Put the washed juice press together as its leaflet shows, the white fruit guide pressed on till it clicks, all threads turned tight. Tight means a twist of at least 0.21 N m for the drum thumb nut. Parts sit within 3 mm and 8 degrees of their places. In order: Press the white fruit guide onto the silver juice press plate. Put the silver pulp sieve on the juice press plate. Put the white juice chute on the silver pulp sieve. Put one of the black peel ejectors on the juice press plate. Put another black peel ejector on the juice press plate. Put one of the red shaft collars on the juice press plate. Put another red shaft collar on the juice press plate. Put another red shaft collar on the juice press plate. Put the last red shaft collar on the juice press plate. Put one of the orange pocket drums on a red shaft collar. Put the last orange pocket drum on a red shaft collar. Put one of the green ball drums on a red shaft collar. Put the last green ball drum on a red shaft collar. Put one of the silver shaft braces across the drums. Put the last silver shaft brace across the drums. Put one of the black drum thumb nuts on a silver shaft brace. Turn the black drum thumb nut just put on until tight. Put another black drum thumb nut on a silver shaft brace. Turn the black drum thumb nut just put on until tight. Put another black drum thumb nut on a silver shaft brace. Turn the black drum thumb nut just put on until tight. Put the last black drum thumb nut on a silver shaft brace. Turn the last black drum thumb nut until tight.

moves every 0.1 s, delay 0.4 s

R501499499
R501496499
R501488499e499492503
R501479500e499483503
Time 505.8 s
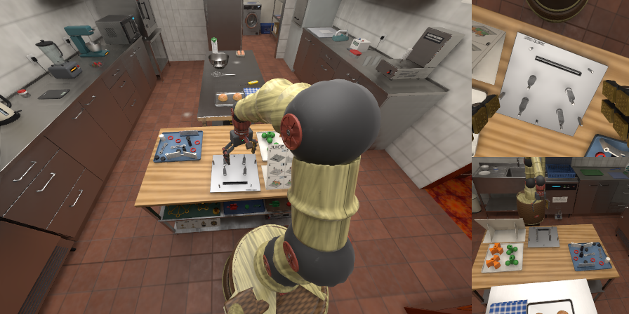C551 R509661374500600499409500458132e534536288

R501473500e499477503
R501474499e499478503
R501477499e499479503
R501483499e498481506
hold
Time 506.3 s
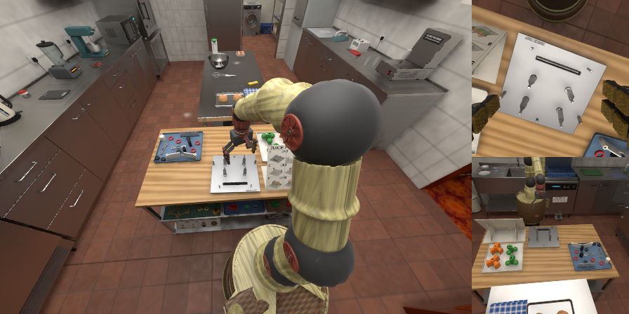C551 R509660374500600499409500458132e534536288

hold
hold
hold
hold
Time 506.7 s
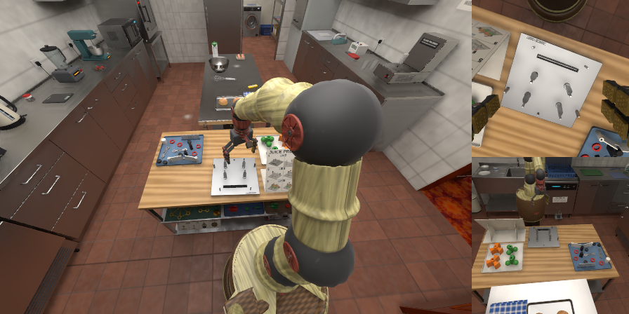C551 R509660374500600499409500458132e534536288

hold
B502503500
B505509500
R499499499 B510517501
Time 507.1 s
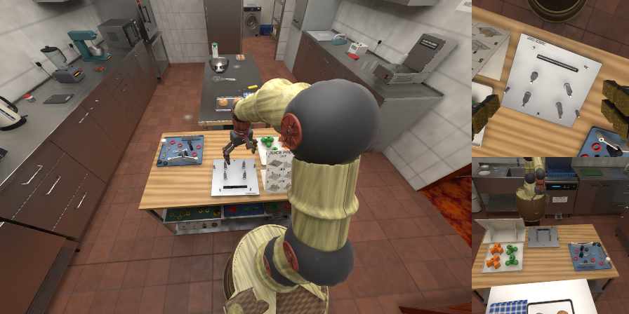C551 R509661374500600499409500458132e534536288

B516524501
B521532501
B525539501
B528545501
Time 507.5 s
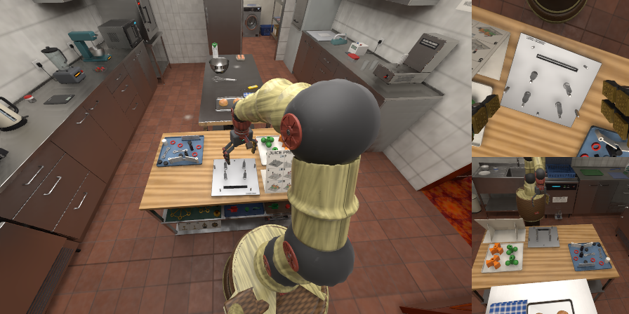C551 R509660374500600499409500458132e532536288

B532550502
B535555502
B537560502
B539563502
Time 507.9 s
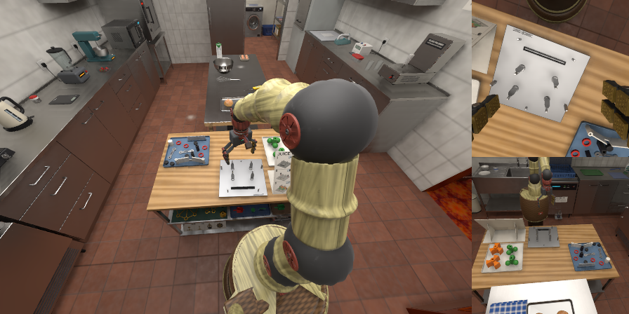C551 R508661374500600499409500458132e532536289

B540564502
B541564502
B541564502
B540564502
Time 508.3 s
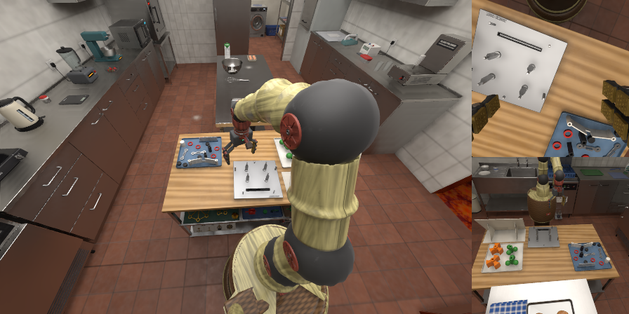C551 R509661374500600499409500458132e533536288

B538561502
B536558502
B534553502
B531548501
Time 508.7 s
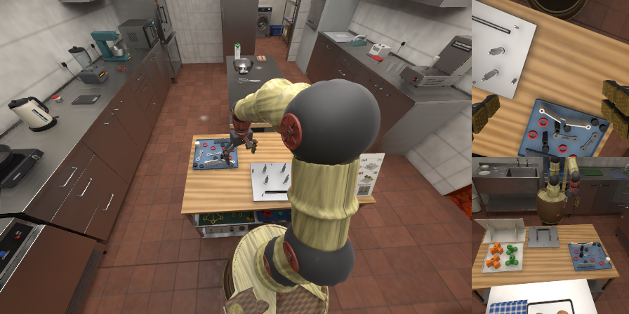C551 R509661374500600499409500458132e534536288

B527542501
B523536501
B518529501
B513521501
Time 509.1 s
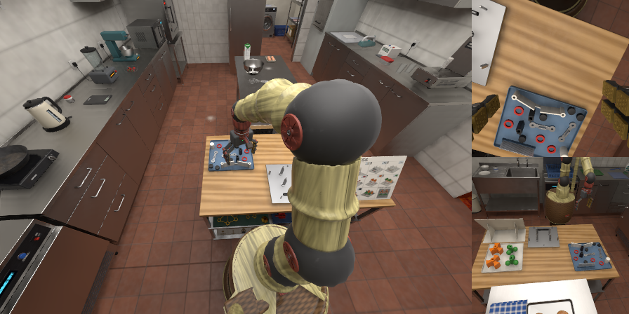C551 R510660374500600499409500458132e535536288

B508513500
hold
hold
hold
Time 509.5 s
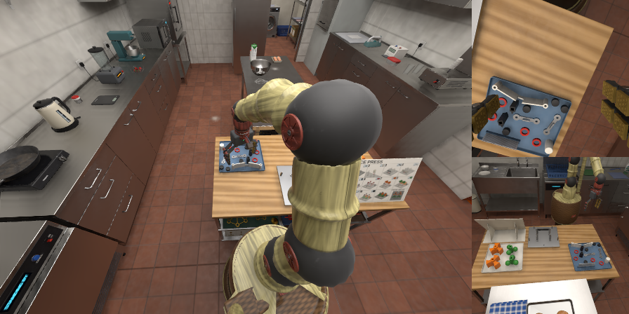C551 R510660374500600499409500458132e535536287

hold
hold
R496496510500500500460
R493495521500500500460
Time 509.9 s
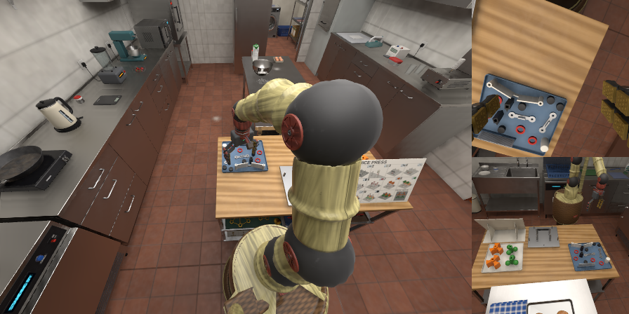C551 R510660374500600499409500458132e535536288

R489505535500500500460
R487518543
R486527547
R485529547501501501460
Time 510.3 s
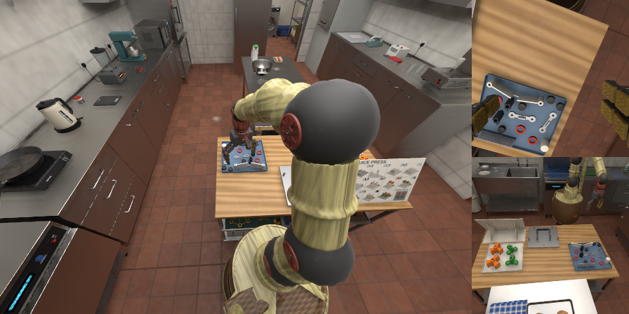C551 R509660375500600499409500458132e533536289

R485530545502501501460
R485530545502501501460
R485530546502500500460
R485530547502500500460
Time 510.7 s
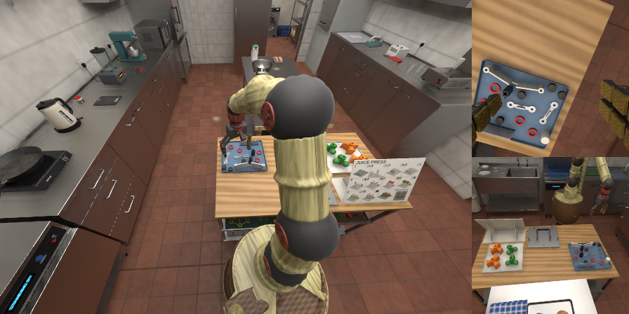C551 R503666391501600498409500458125e528542306

R485531547502500500460
R485531547502501501500
R485531546
R485530546
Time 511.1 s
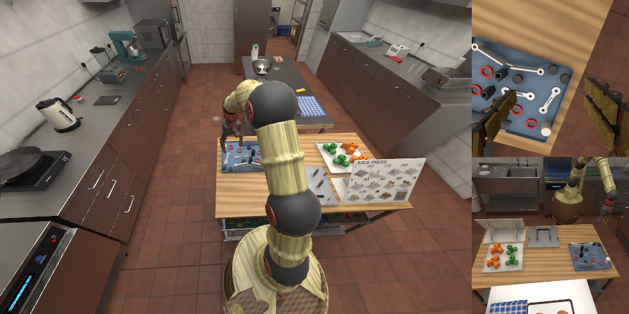C551 R497679409500600498409500459090e523554324

R485530546
R485530546
R485530545
R486530542
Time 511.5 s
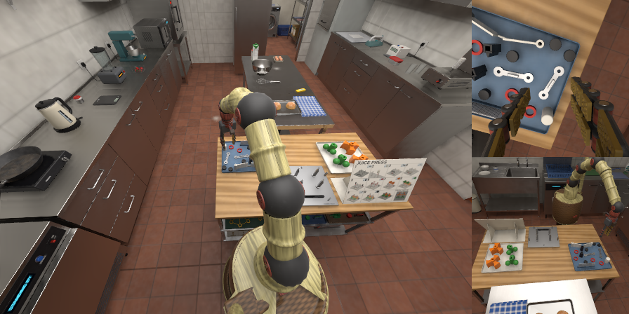C552 R491692428500600498408500460053e518570341

R488531536502501500500
R490530529
R494525519
R497518510
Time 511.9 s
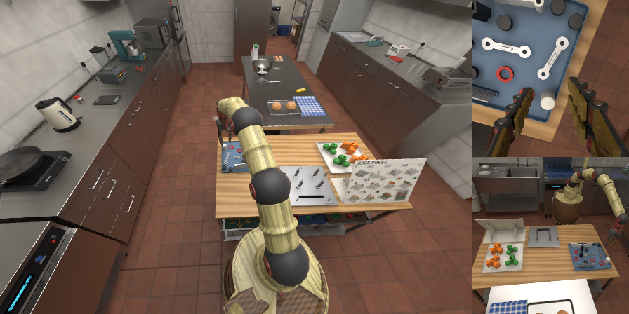C552 R485704447500600498408500460050e513591355

R500509503501500501500
hold
hold
R500498498
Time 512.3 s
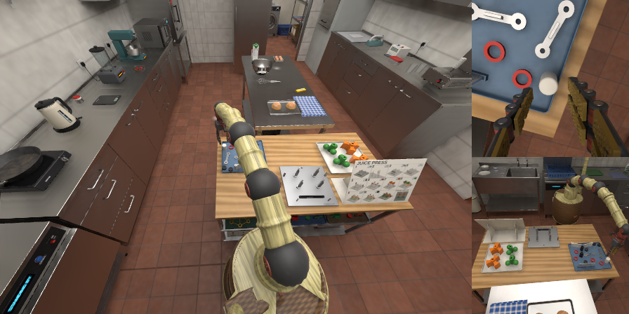C552 R480717459501600499408500461050e510614363

hold
hold
hold
R501497497
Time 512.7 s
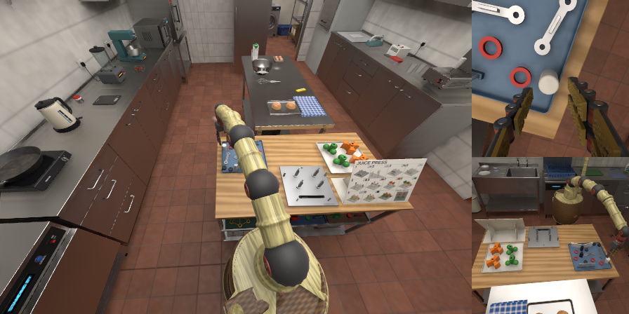C552 R480720460500600499408500461050e510617364

R501496496
hold
hold
hold
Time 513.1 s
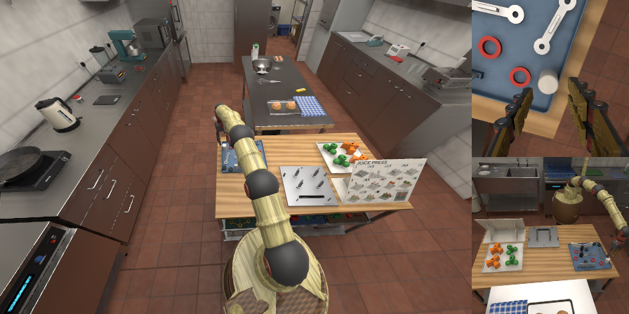C552 R480720460500600500408500461050e510617364

R502505500
R503513501
R503519501
R501519500
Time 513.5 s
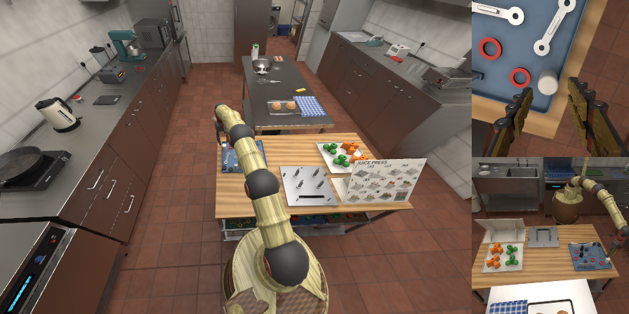C552 R480719460500600500408500461050e510616364

R501518499
R501518497
R501516498
R501514498
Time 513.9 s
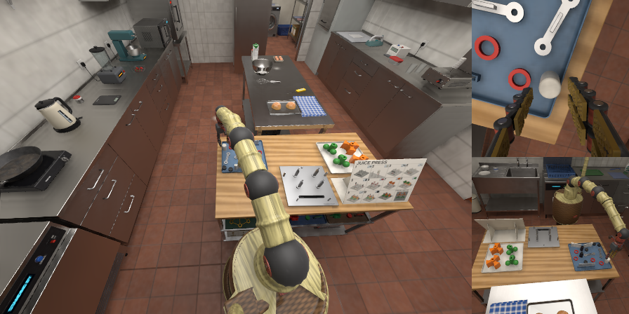C552 R480725461500600499408500461050e510620365

R501507498
hold
hold
hold
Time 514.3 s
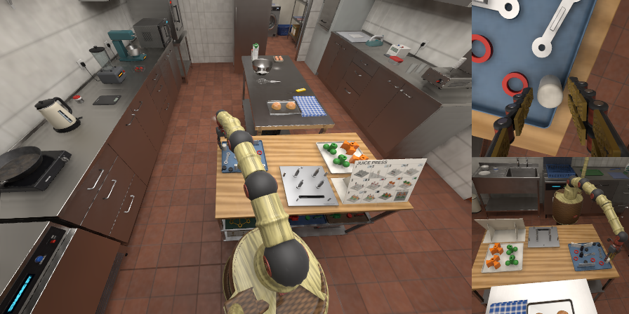C552 R480733461500600499408500461050e510626366

hold
R500499498500500500460
R500499498500500500460
R500498498500500500460
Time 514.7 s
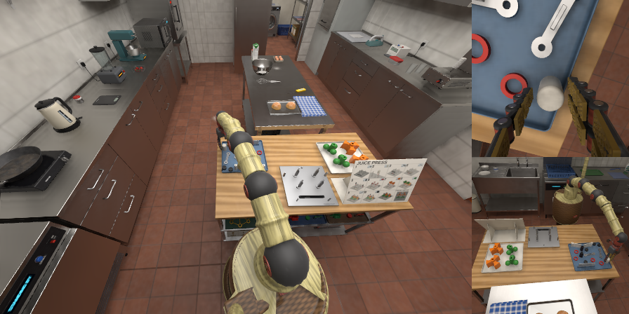C552 R481734461500600500408500461050e510627366

R501497498
R501497497501500500460
R501498497501500500460
R501498498500500500465
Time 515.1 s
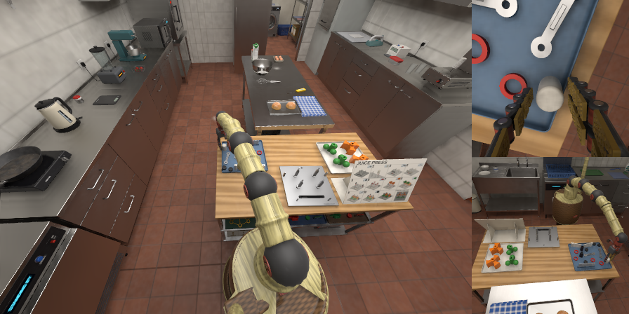C552 R480735461500600499408500461050e510628366

hold
hold
hold
R501492497
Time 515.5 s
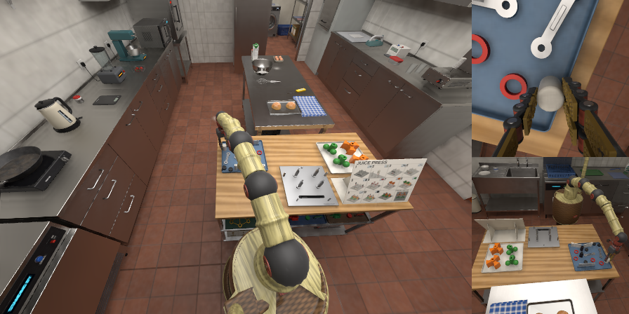C552 R480735461500600500408500461034e510627366

R501481497
R500470498
R500464498
R502464497
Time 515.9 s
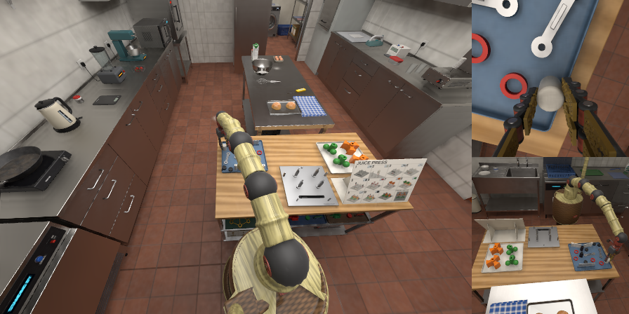C552 R480735461500600500408500461033e510628366

R504464497
R512468494
R524474489
R538482485
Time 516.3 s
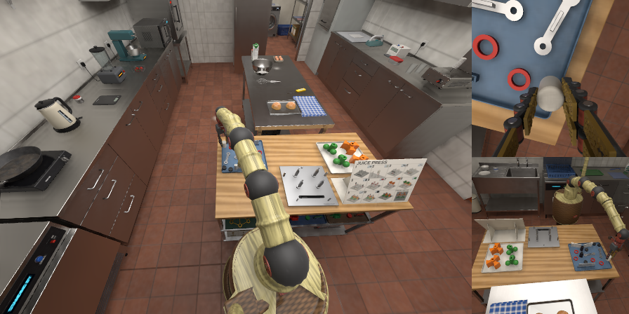C552 R480724461500600500408500461033e510621365

R546487484
R550492482
R553496481
R554498480500501499500
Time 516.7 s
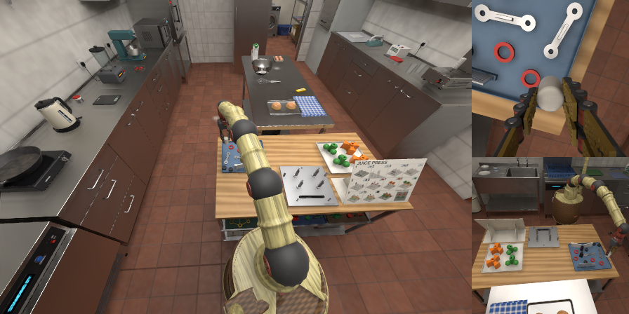C552 R487713458500600500408500461033e513609362

R555498480
R554497480
R554498480
R554498480
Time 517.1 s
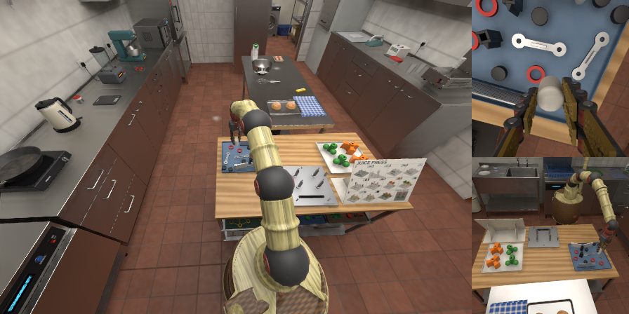C552 R507711452500600500408500461033e523595358

R554498480499501500500
R554497480
R554498480
R554498480
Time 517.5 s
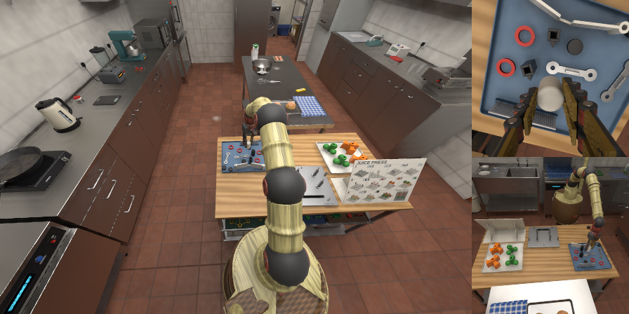C552 R528711444500600500408500462033e534586354

R554498480500501499500
R554498480
R554497479
R554498479
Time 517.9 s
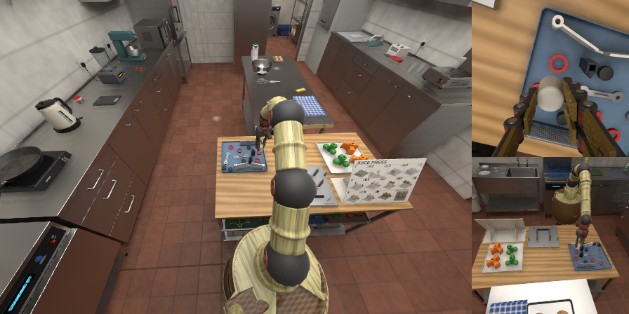C552 R550711437499600500407499463033e545581351

R554498480
R554498480
R554498480500501499500
R554498480
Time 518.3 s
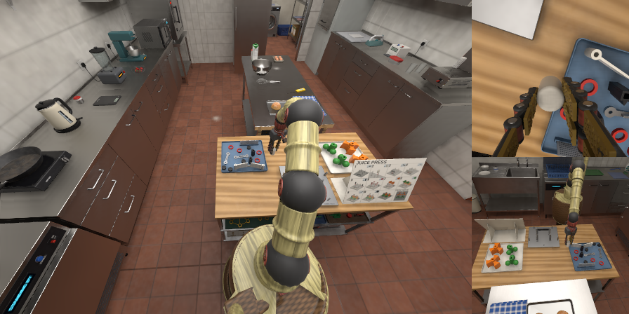C552 R571711429499600500407499463033e555578347

R553498480
R552499480
R550502481
R545508483500501499500
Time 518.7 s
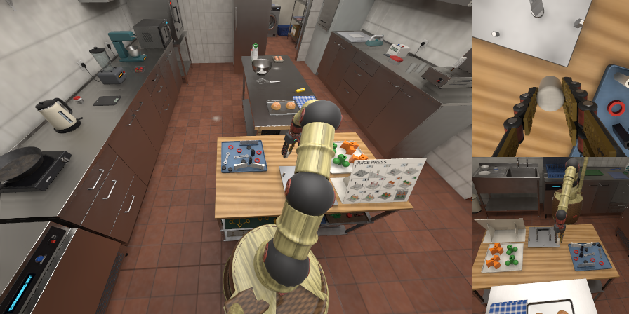C552 R593711422499600500407499464033e566576343

R538514486
R526519490
R512519494
R502513497500500499500
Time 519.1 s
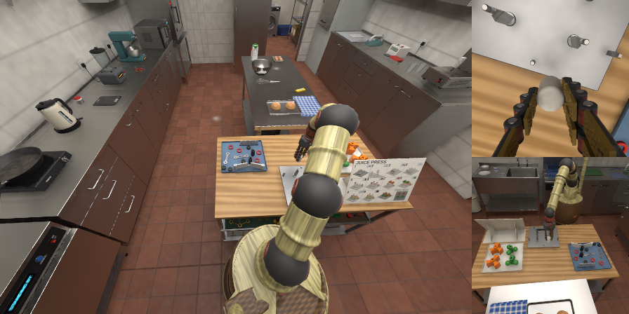C551 R614712415499600500407499464033e577577339

R499505499
hold
hold
hold
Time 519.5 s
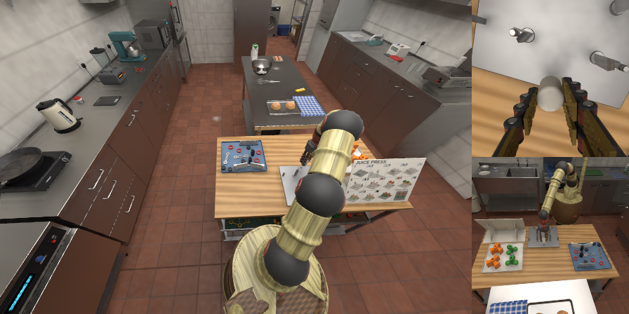C552 R622720412499600500406499465033e583583340

R498504499
R497509499
R497513499
R498510499
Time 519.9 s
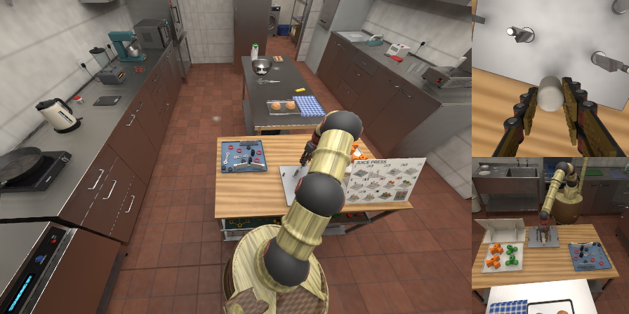C552 R623721412500600500406500465033e584584340

R498508498
R499505498
R499504498
R500505498
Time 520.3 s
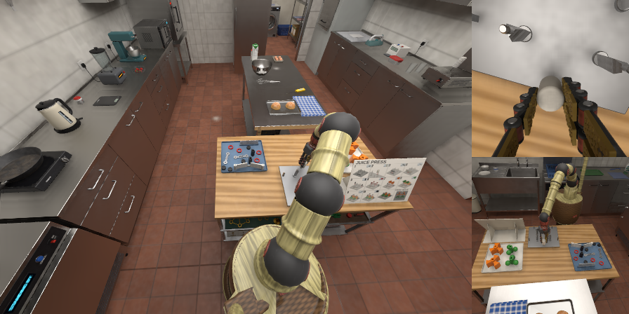C552 R622725412500600500406500465033e584586341

R500506498
R500506498
R500506498
R499505498
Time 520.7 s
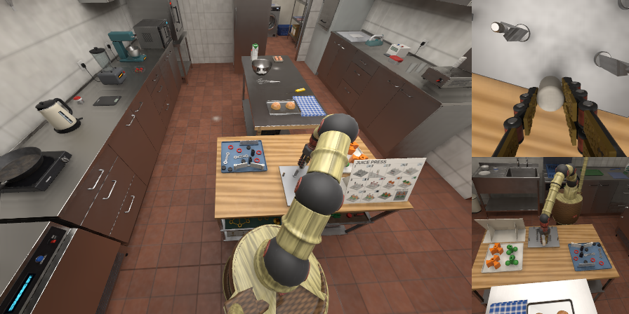C552 R622728412500600500406500465033e584588342

R499507498
R499509498
R500512498
R500513498
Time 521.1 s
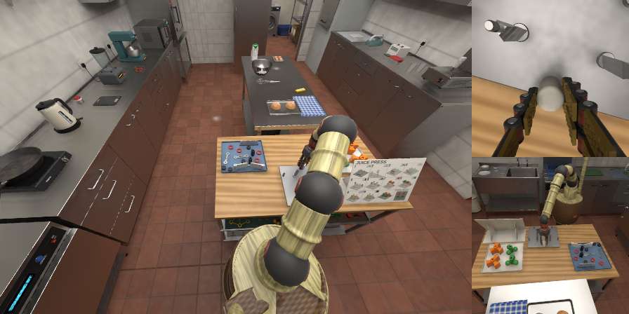C551 R622730412500600500406500465033e585589343

hold
hold
R499509498
R499505498
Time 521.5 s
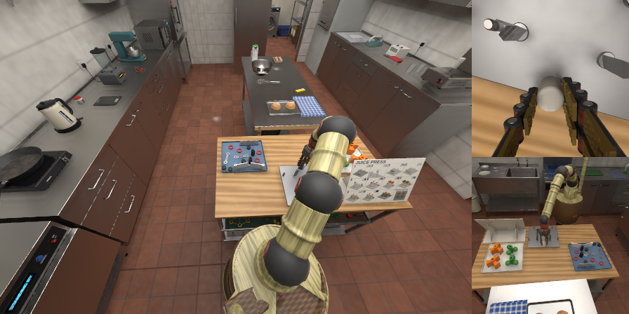C551 R622731413500600500406500465033e586591345

R500501498
R500497497
R500495497
R500493498
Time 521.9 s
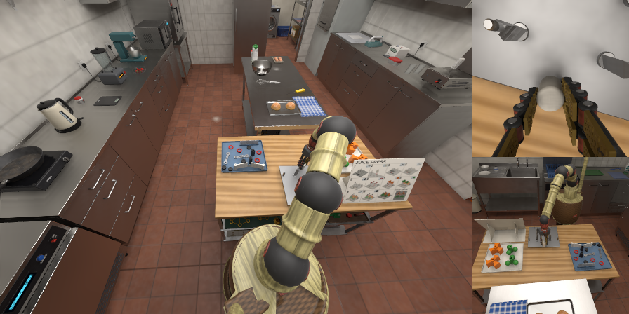C551 R623730414500600500406500465033e586591346

hold
hold
R500493498500500500512
hold
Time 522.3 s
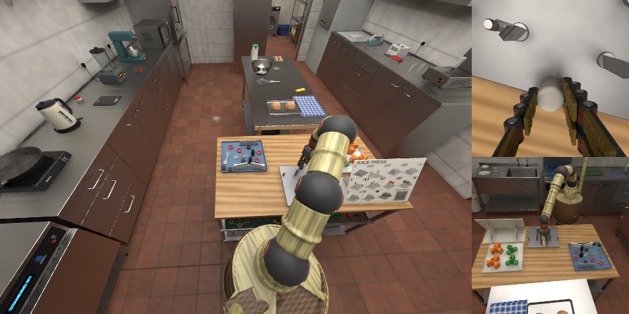C552 R622730412500600500406500465033e585590343

hold
hold
hold
hold
hold
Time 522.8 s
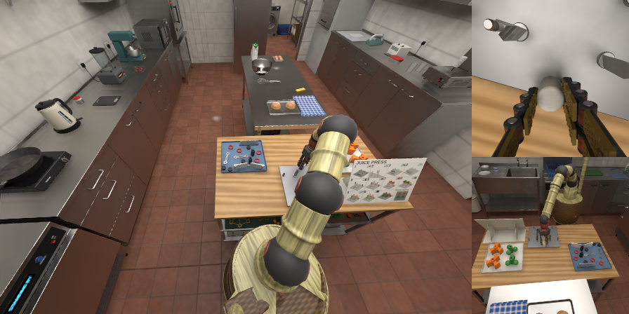C552 R621731411500600500406500465034e585589342

hold
R499491499
R499477498
R493467503500497499500
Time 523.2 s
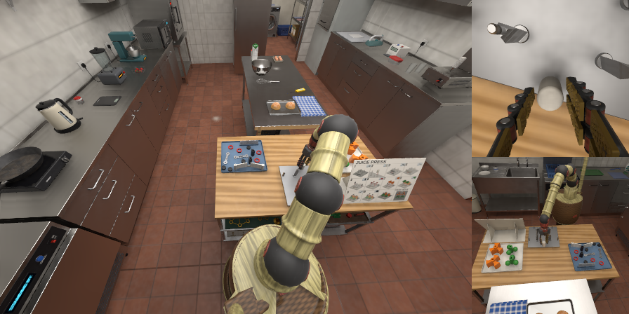C551 R622729412500600500406500465046e585589343

R481465510500493500500
R467474519499488500500
R459483526499484500500
R454492530500482500500
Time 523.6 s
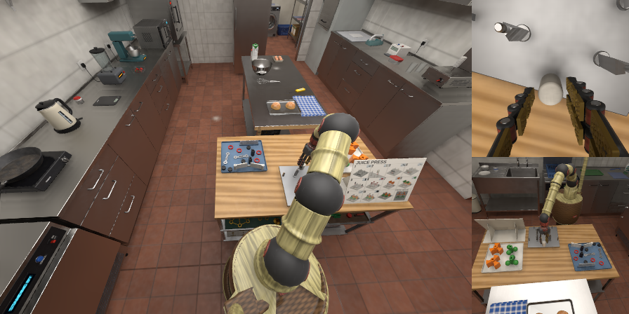C552 R622724412500600500406500465046e584587341

R452496530500481500500
R452498530500481500500
R451498530500481501500
R451497531501481501500
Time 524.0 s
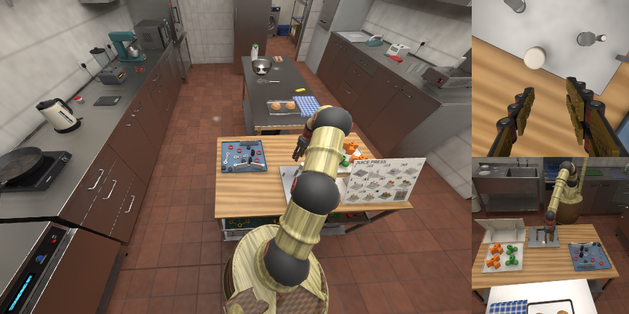C551 R609715421500600499414500449046e577582343

R451498531501481501500
R451498530501481500500
R451498531501481500500
R451498531501481500500
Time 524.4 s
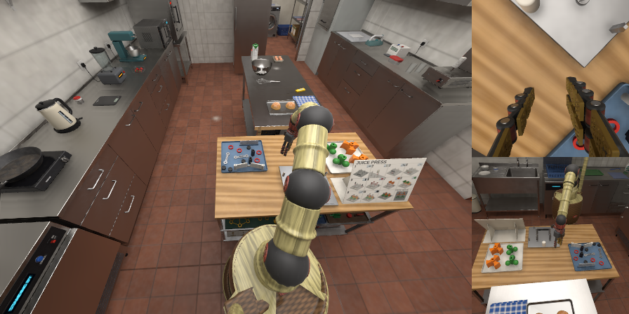C552 R590715433500600499431499428046e567585349

R452499531501481501500
R452498531501481501500
R452498530501481501500
R451499530501481500500
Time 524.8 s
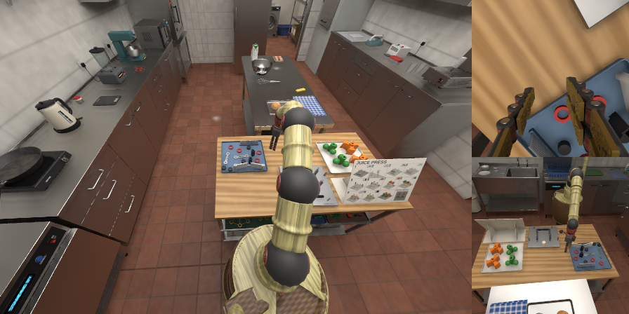C552 R571715446501600499452500412046e557591355

R452500529501481500500
R456503527501482500500
R461507524501485500500
R470511517500489501500
